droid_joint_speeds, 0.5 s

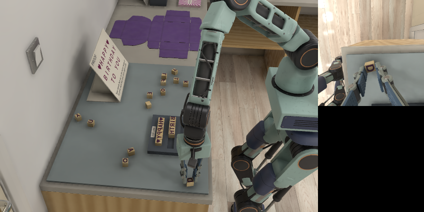R joints -12 50 37 107 -47 40 -25, 387 314 851, 0 0 -100, 97 23 0, 23. Torso joints 400. Base. Camera 437 1048 1793, 6 -75 -65, -100 -8 1

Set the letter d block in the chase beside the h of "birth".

[0.06, -0.22, -0.07, 0.08, 0.27, -0.01, 0.68, 0.90, -0.002, 0.000, 0.000, 0.000]
